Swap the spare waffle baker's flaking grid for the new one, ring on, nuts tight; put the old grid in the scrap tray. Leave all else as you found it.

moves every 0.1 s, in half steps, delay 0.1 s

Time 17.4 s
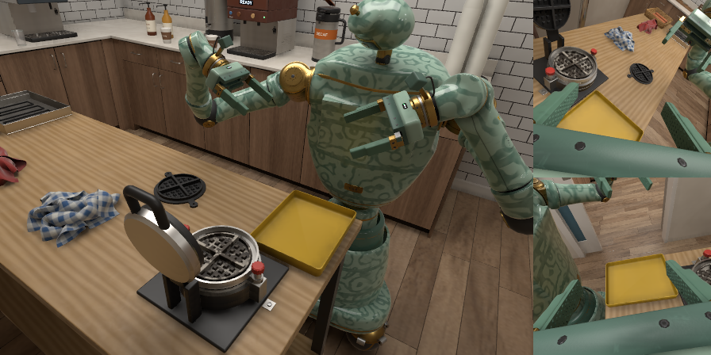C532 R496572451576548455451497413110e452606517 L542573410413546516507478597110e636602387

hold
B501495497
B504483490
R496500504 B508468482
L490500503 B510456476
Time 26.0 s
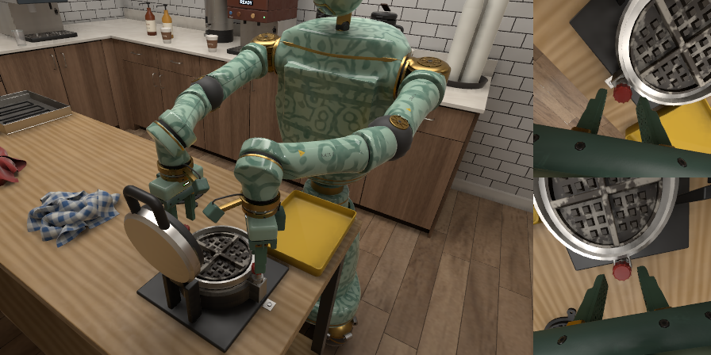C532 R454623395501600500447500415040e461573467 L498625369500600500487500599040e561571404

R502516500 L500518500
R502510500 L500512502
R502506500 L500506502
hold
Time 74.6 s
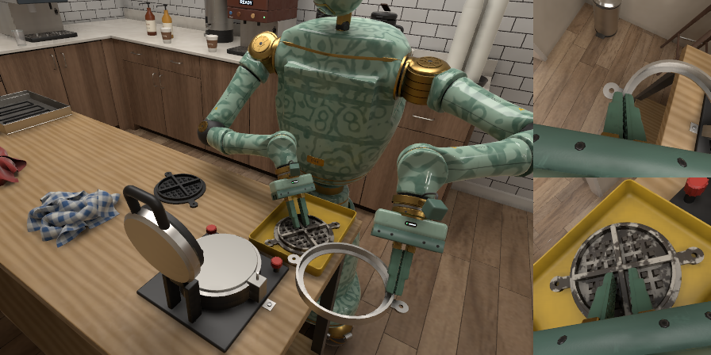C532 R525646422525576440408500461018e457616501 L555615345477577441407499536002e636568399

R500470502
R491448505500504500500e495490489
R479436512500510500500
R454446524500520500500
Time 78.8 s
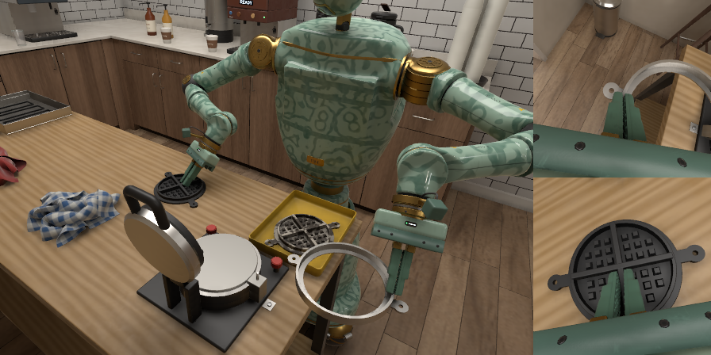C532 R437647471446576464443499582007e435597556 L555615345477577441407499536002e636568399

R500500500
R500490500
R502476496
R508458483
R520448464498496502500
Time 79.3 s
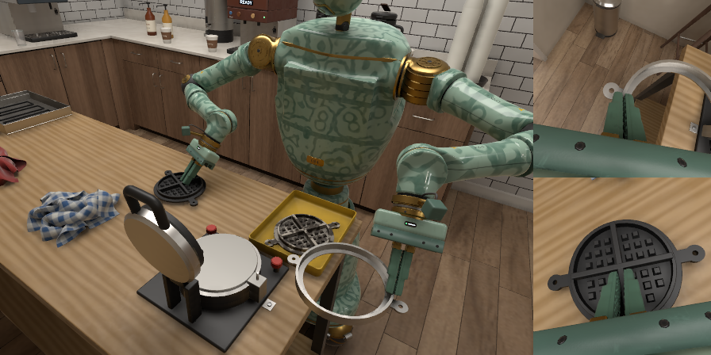C532 R437644471447577464443499582007e435596555 L554615345477577441407499536002e636568399

R534444441498492502500
R544452424498488502500
R548458416498488500500
R550460414498488500500
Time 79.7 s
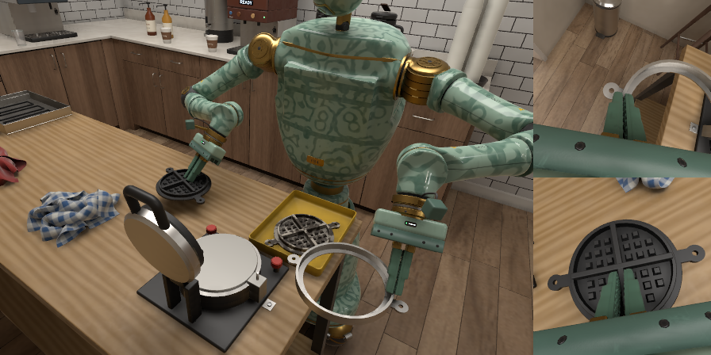C532 R445634457449576461438499579007e437604543 L554615345477577441407499536002e636568399

R550460414498486502500
R550460414498486502500
R551464412498486500500
R553472413498486500500
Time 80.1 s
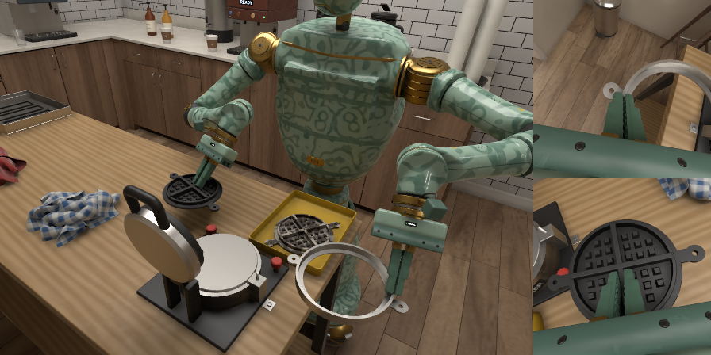C532 R455627439453576456431499572007e442611522 L554615345477577441407499536002e636568399

R555480411498486500500
R555488411498486500500
R555494411498486500500
R553498411498486502500
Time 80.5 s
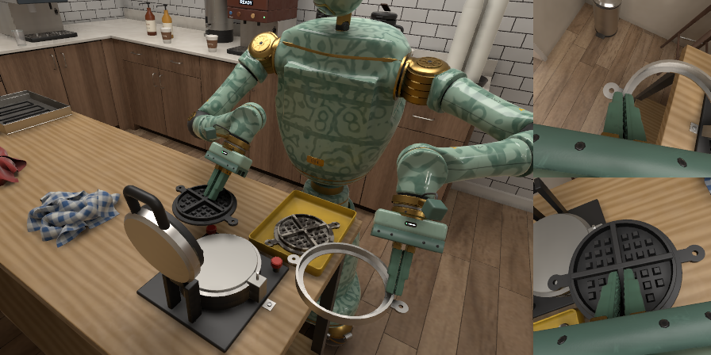C532 R466624419458577452424499565007e450610502 L554615345477577441407499536002e636568399

R553498411498486502500
R555500411498486500500
R550498418498488500500
R541498434498490500500
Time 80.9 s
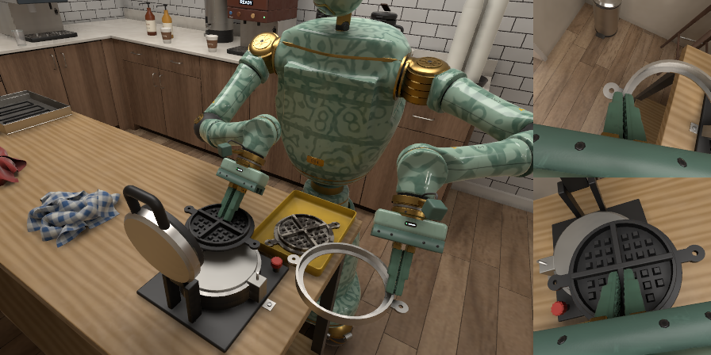C532 R477624400463577448418499557007e458606487 L554615344477577441407499536002e636568399

R526498456496492500500
R512498483
hold
hold
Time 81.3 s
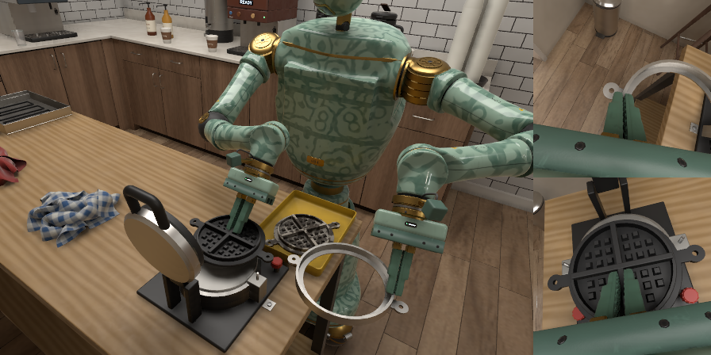C532 R482624392465576446416500554007e463602480 L554615345477577441407499536002e636568399

hold
R493498491
R484498478
R481498472
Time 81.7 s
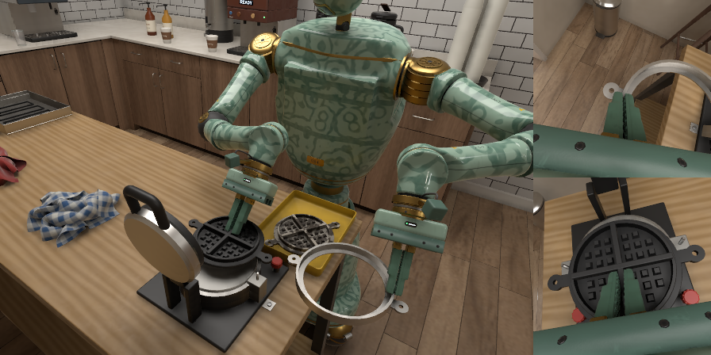C532 R480625390465576446416500554007e463601479 L555615345477577441407499536002e636568399

R481500472
R486502481
R491504491
R496508498
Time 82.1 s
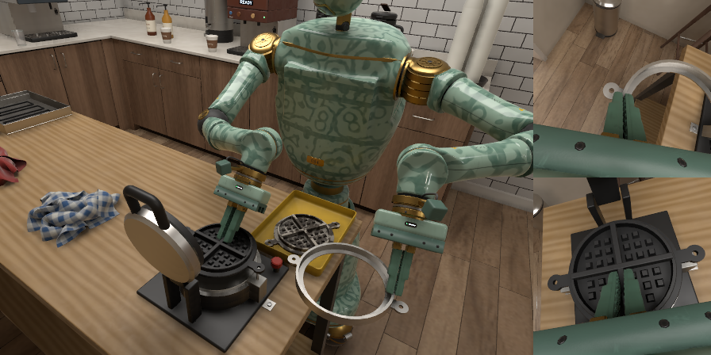C532 R477626385465576446416500554007e463599477 L554615344477577441407499536002e636568399

R498512500
R502516502
R502518502
R500516502
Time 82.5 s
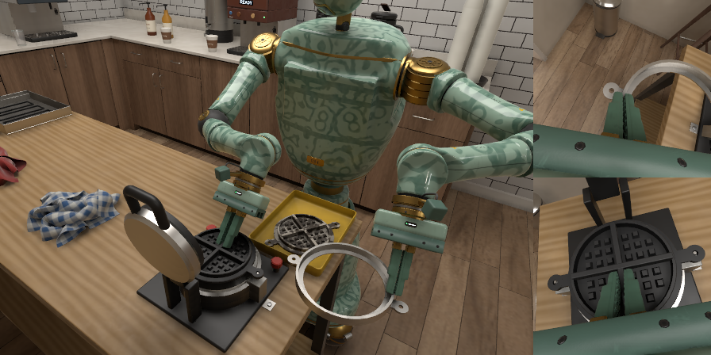C532 R477630385465576446416500554007e463600478 L554615344477577441407499536002e636568399

R500514502
hold
R502500502
hold
hold
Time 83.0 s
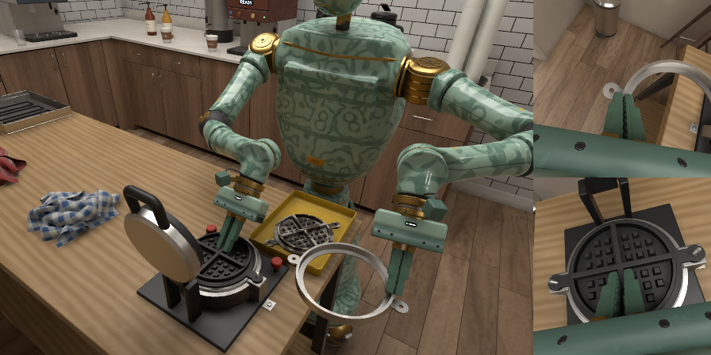C532 R477632385465576446416500554007e463601478 L554615345477577441407499536002e636568399

R500500502500502500526
hold
hold
hold
R502492500
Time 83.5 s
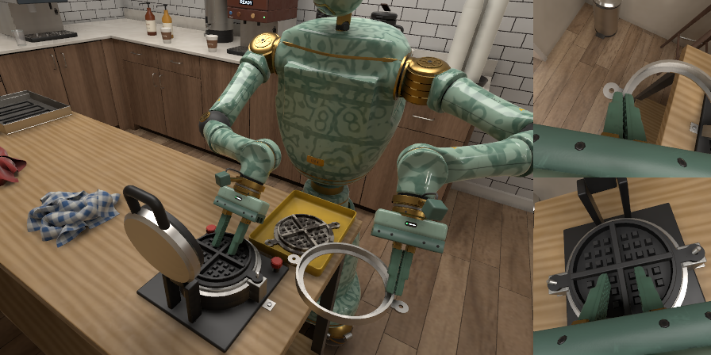C532 R477632385465576446416500555033e463601478 L555615345477577441407499536002e636568399

R502478500
R497466510506492501500
R490460525516480498500
R482468540528466497500 L489498507
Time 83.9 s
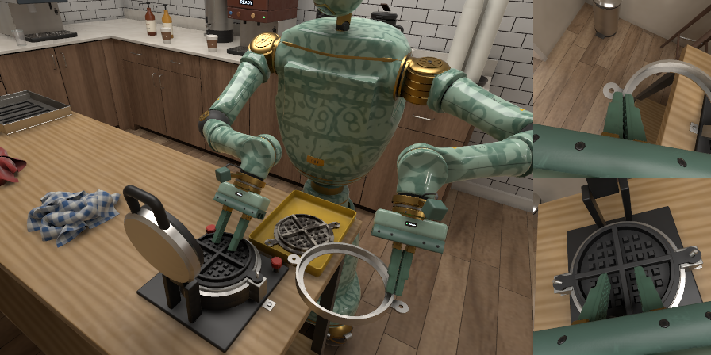C532 R477628386466577446415499553033e463600478 L555615344477577441407499536002e636568399

R479486554539454496500 L466502517
R476498564547448494500 L443506529
R473502568549446493500 L422508539
R473512568549446493500 L413508544
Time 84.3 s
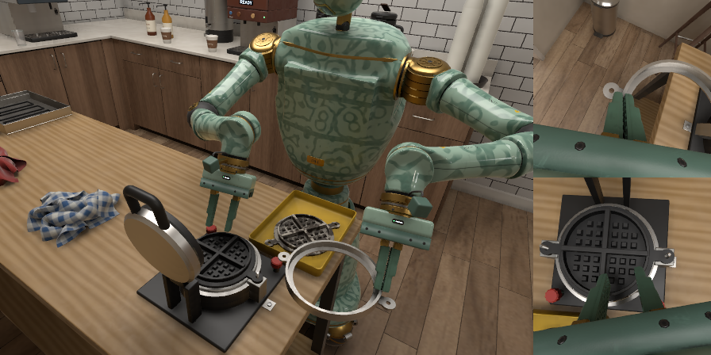C532 R472625398485592463402491519033e452593482 L546616349477577441407499536002e628570396

R476526566549448493500 L411506544500502502500
R478536556545452492500 L411506544
R483540547537460494500 L409508543502500504500
R489532531524472496500 L409508545
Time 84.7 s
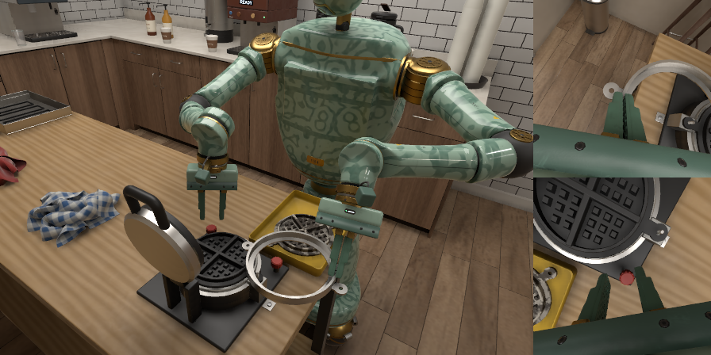C532 R468629409498599489401496484033e449591483 L530618356476577441407499536002e615573393

R494516516512486499500 L413508544
L420508542500502502500
L428510539
L438512534
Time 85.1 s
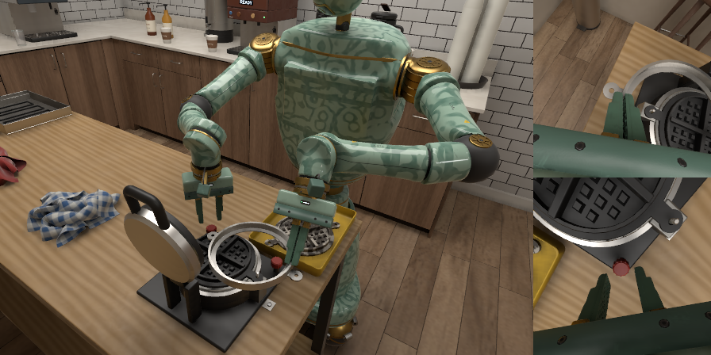C532 R466634413500600500404500471033e450591482 L511620365475577441407498536002e597575393

L445512531e443502511
L451510527
L462508522
L474504516
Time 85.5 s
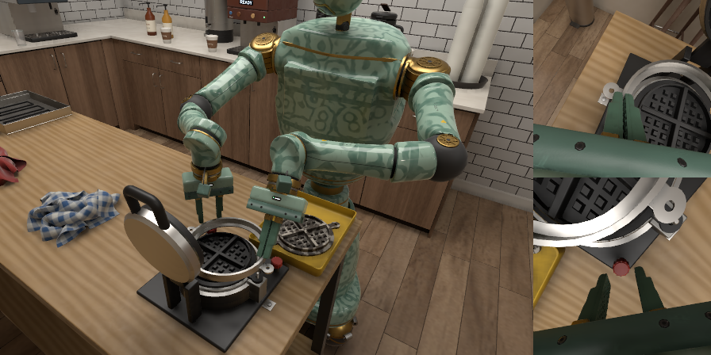C532 R466634413500600500404500471033e450591482 L499623372475577441407498536002e584576395

L489500507
hold
hold
L500502504
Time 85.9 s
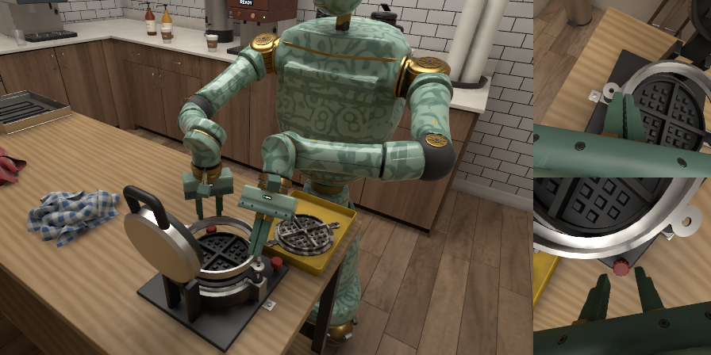C532 R466634413500600500404500471033e450591482 L496624373475577441407497536002e581577396

L498508504
L498512504
L500512504
L500514502
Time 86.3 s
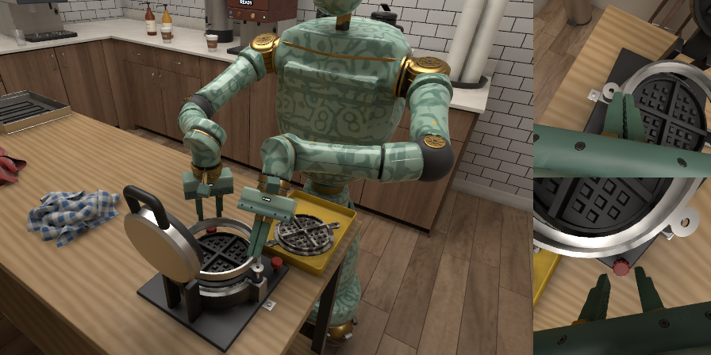C532 R466634413500600500404500471033e450591482 L495626374475577441407497536002e581578396

L500514502
L500514502
L502512502
L502516502
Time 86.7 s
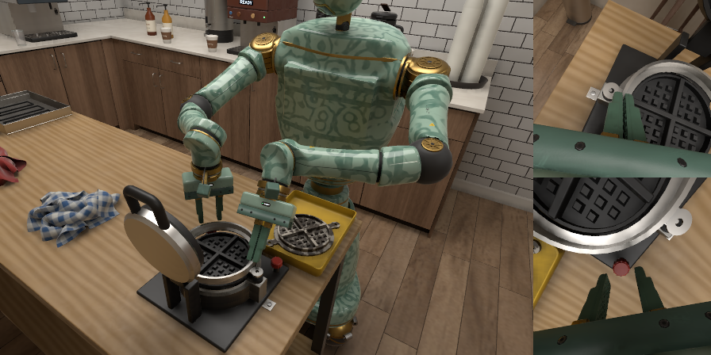C532 R467634413500600500404500471033e450591482 L495629374475577441407497536002e581580397

L500512502
L500504502
hold
hold
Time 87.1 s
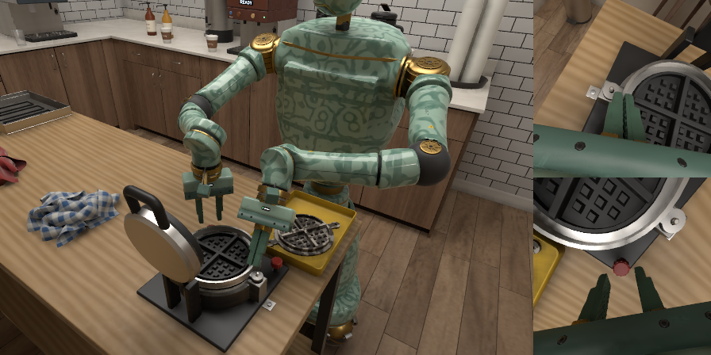C532 R466634413500600500404500471033e450591482 L495632374475577441407498536002e580581397

L500500502500500500531
hold
hold
hold
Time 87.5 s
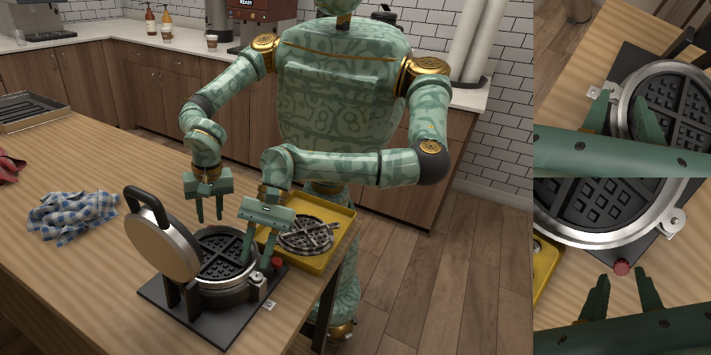C532 R467634413500600500404500471033e450591482 L495632374475577441407498536033e580581397

L500490500
L502474500
L508466505506484505500
L515470510515454511500
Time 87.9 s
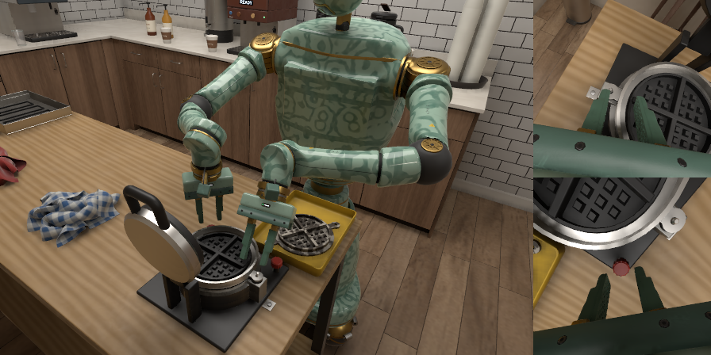C532 R466634413500600500404500471033e450591483 L495629374475577441406497535033e580580397

L521480514522432518500
L525490516526420521500
L526496521528416521500
L526498521528416521500e480482504
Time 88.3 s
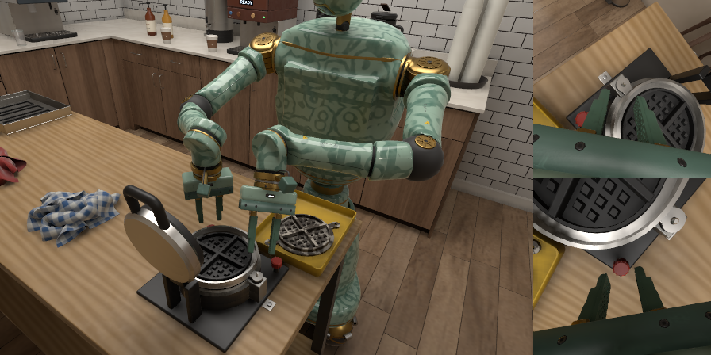C532 R466634413500600500404500471033e450591482 L500625378495586449405481477033e575578398

Re504506500 L524500522526416521500
L524500522528416521500
L522504524528416521500
L520510522528416521500
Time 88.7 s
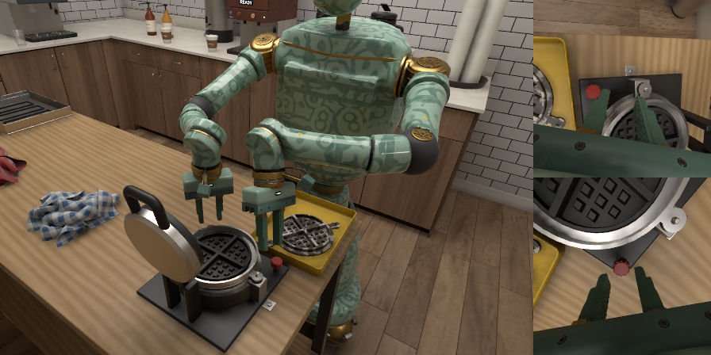C532 R466634413500600500404500471033e451592482 L505625381507594466433479429033e573575398

L518522522528416523500
L516534522528416523500
L512538517526424519500
L509534515523438516500
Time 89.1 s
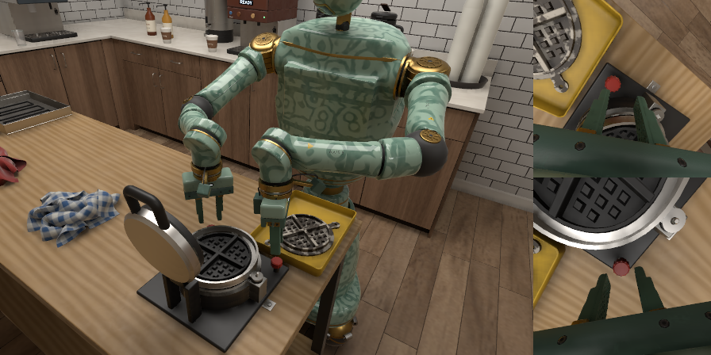C532 R466634413500600500404500471033e451592482 L508631386505599490490490401033e577575397

L505522511515458511500
L503510506
hold
L500498502500500500500
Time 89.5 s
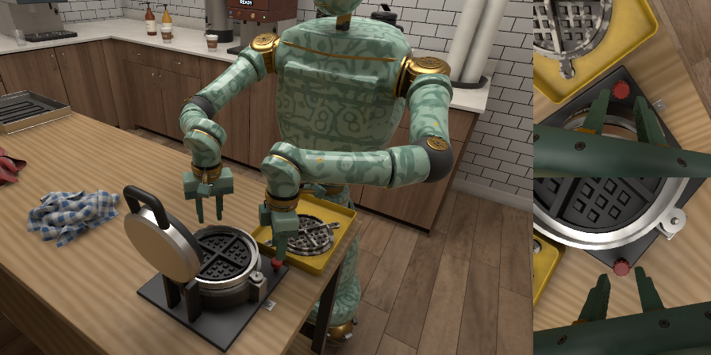C532 R466634413500600500404500471033e451592482 L509635388500600500516500401033e581578397

hold
hold
R502514502500502500504 L500514500500502500505
R502528502 L498530500
R502536502500500498500 L498540502
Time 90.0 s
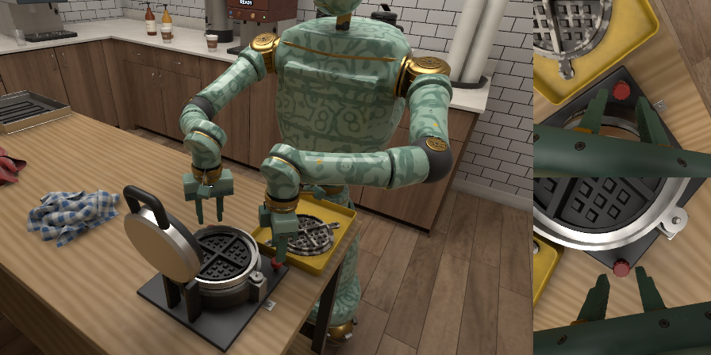C532 R467636413500600500404500472037e451592483 L509637388501600500515500401038e581579397

R502534502 L498536502
R502526502 L502528500
R502516500 L502518500
R500508500 L500508500
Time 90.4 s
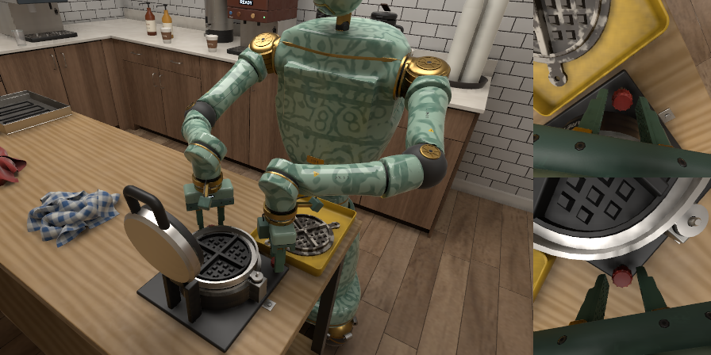C532 R467642413501600500404501472037e453596484 L509645388501600500516500401038e580584398

L500502502
hold
hold
R502498500500500500463 L500500500500502500462
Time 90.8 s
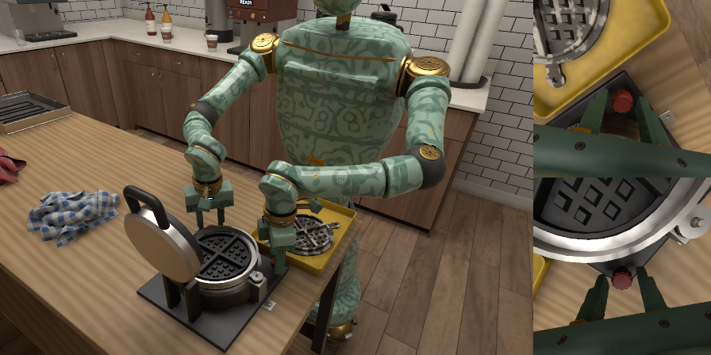C532 R467643413501600500404501472037e453597484 L509645388501600500515500401038e580584399

hold
hold
R500498502 L502498502
hold
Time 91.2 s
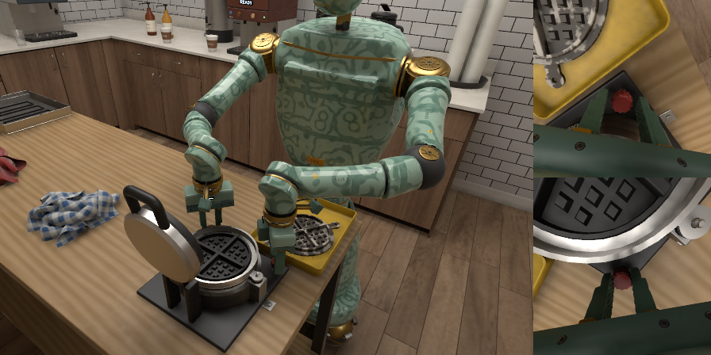C532 R467643413501600500404501472023e453597484 L509645388501600500515500401023e580584399

hold
L500496500500498500500
R500492500 L500484500500496500500
R500482500 L500468500500486500500
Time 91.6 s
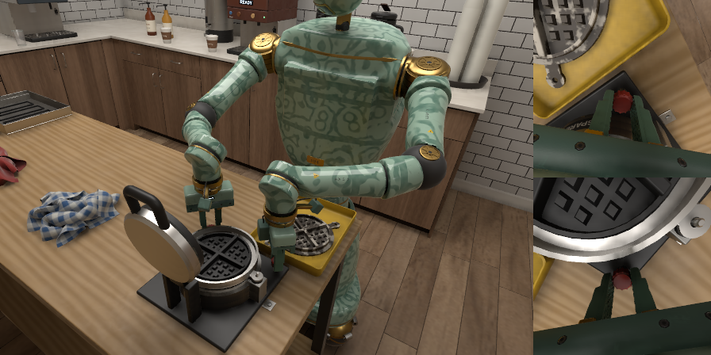C532 R467643413501600500404501472023e453597484 L509645388501600500516500401023e580584399

R500474500 L498450498500456502500
R500466500500498500500 L496440496500424502500
R498456498500496500500 L496438496500408500500
R497448494500496500500 L497440494500404500500
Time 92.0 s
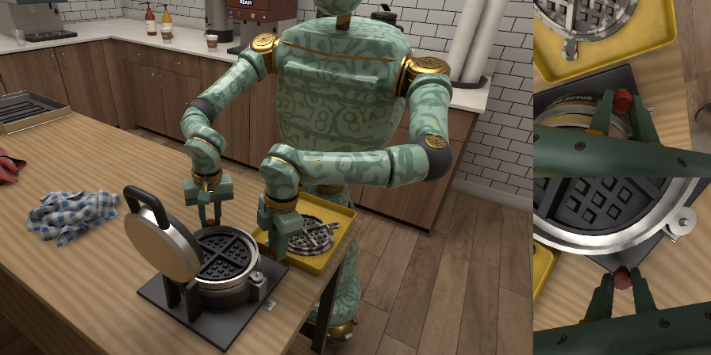C532 R467637413501600500404500471023e452594483 L508634387500600500552500415023e580578397

R491448489500494500500 L493448487500404502500
R488450483500494500500 L490458481500404502500
R484452478500494500500 L484468476500404502500
R480458474500494502500 L483476472500404502500
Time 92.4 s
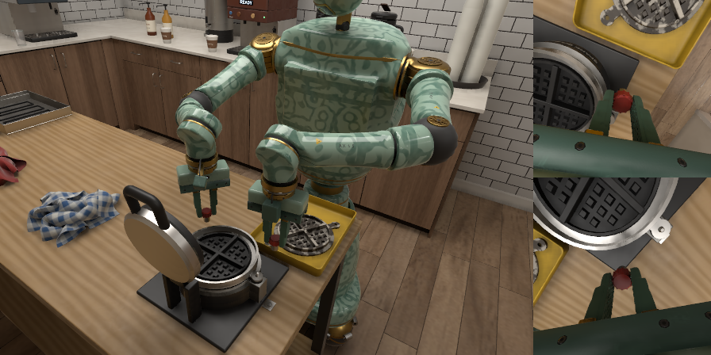C532 R464626410501600500406501467023e450587480 L506624384500600500595500469023e578568395

R475468465500492502500 L479482468500404502500
R472480459500492502500 L480486462498404502500
R472486459500494502500 L478488462498404502500
R473490463500494502500 L477488464498408502500
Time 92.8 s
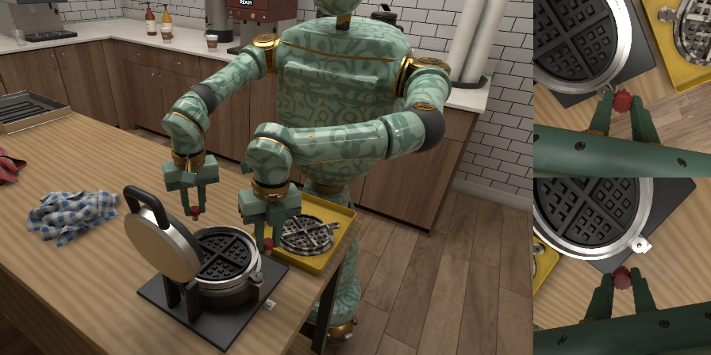C532 R459620402501600501408501462023e454581474 L502621376500600500592500538023e572562397

R479490468 L481490468498422502500
R482492474498496502500 L484492474498438502500
R490496483 L493496487498464502500
L498498498
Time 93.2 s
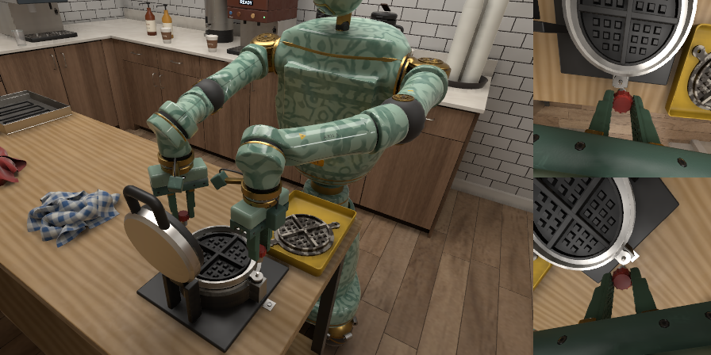C532 R454619396500600500409500459023e462574467 L498620370500600499559501581023e563560402

L502498500500500500500
R500498502
L500500502
hold
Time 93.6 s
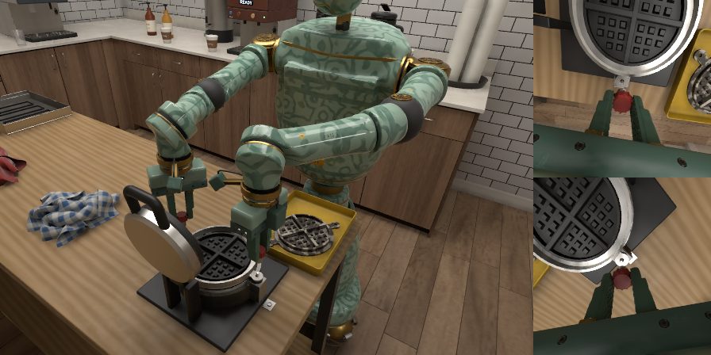C532 R454619396500600500409500459023e462574467 L498620370500600499559500581023e563560402

hold
R502508500 L500510502
R502518500 L498524502
R502526500 L498532500
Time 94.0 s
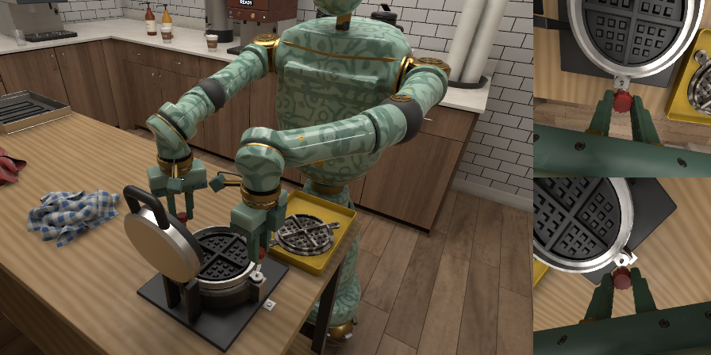C532 R454621396500600500409500459023e462575467 L498622370500600499559500581023e562561402

R502526500 L498530500
R502520500 L500524502
R502514500 L500514502
R502510500 L502508500
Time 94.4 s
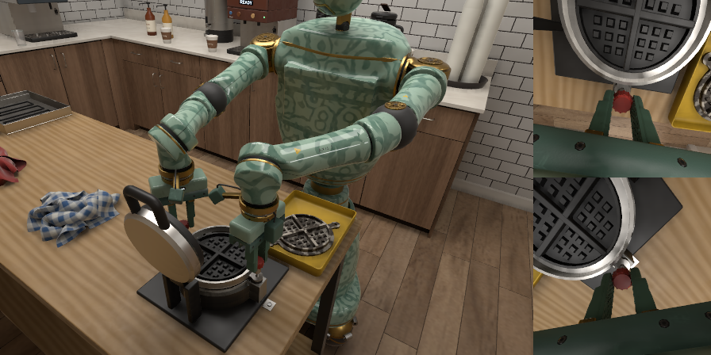C532 R455625395500600500409500459023e463577467 L497627370500600499559500581023e561564403

R502508502 L502508500
R500508502 L500508500
R500508502500502500500 L500506502500502500500
R500504502500518500500 L500502502500518500500
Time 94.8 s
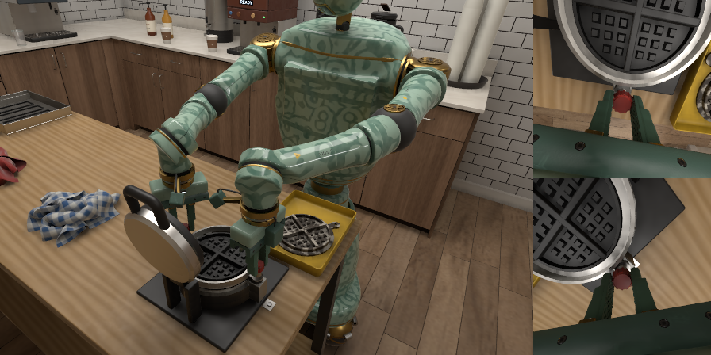C532 R455627395500600500409500459023e463578467 L498629369500600500559500581023e561565403

R500506502500542500500 L498500502498542500500
R500506502500574500500 L498500502500574500500
R500506502500600500500 L498500502500598498500
R500506502500612500500 L500500504500612498500
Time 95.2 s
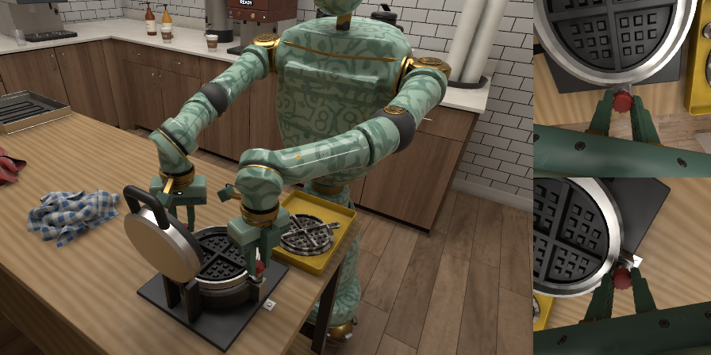C532 R455627395500600500400500507023e463578467 L498629369500600499590500544023e561567403

R502506502500614500500 L500500504500614498500
R502506502500614500500 L500500504500614498500
R502506502500616500500 L500500504500616498500e496502500
R502506502500616500500 L500500504500616496500
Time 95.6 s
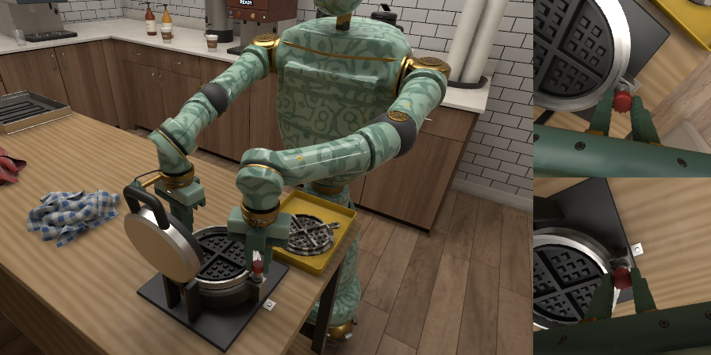C532 R454627395500600500438500579023e463577467 L498629369499600499593500463023e562569403

R502506502500614500500 L500500504500614496500
R502506502500614500500 L500500504500616496500
R502506500500614500500 L500500504500616496500
R500506500500614502500e496496502 L500500504498616496500
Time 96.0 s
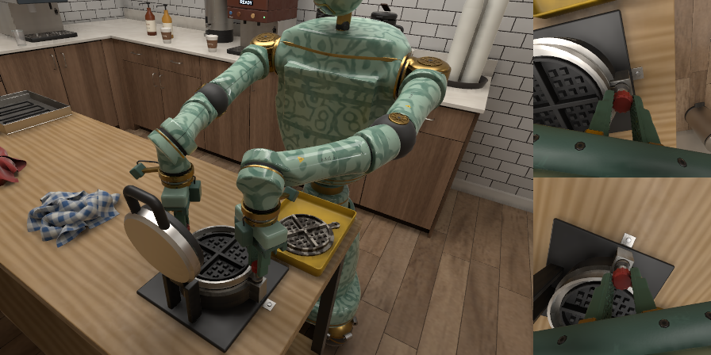C532 R454627395500600500516500599023e463577467 L498629369499600500535500406023e562570403

R500506500500616502500 L498500504498614496500
R500506500500616502500 L498500504498614496500
R500506500500614500500 L498500504498616496500
R500506500500614500500 L500500502498616496500e496500502
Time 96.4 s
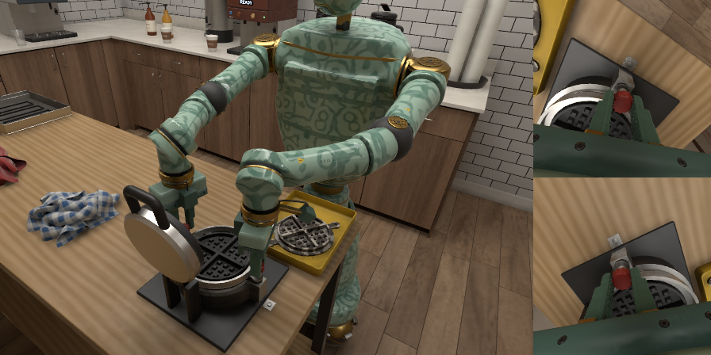C532 R454627395500600500578500563023e463577467 L498629369500600500464499407023e562572404

R500506500500616502500 L500500502500616498500
R500506500500616502500 L500500502500614498500
R500506500500616502500 L500500504500614498500
R498506500500614502500 L498500504500616496500
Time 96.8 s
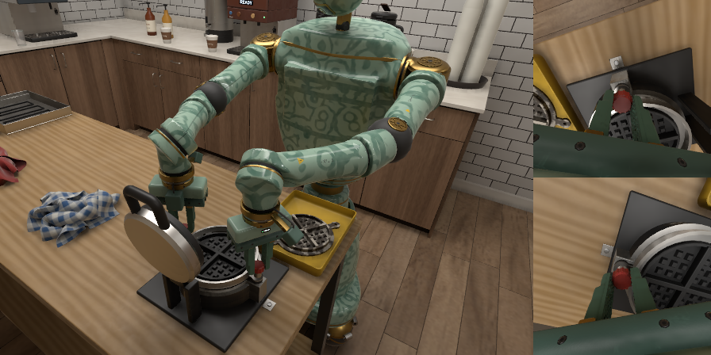C532 R455627395500600500599500485023e463577467 L498629369500600499407499463023e561572404

R498506500500614502500 L498500504500616496500
R498506500500616502500e494496501 L498500504500616496500
R498506500500616502500 L500500504500616496500
R498506502500614502500 L500500504500614496500e496498502
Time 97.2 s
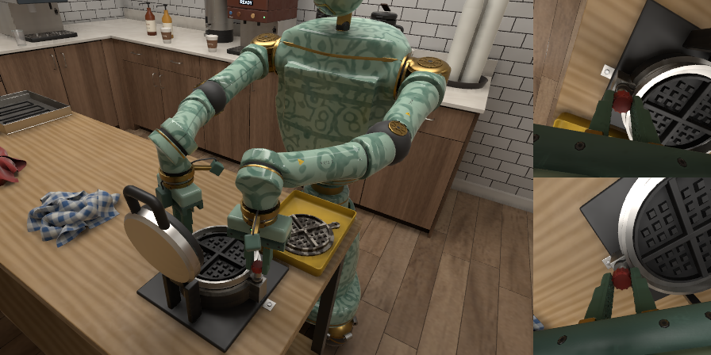C532 R455627395501600500546500411023e462576467 L498630369499600499416500554023e561575404

R498506502500614502500 L500500504500614496500
R498506502500616502500 L500500504500616496500
R500506502500608502500 L500500504500608496500
R500506502500568502500 L500500504500568496500
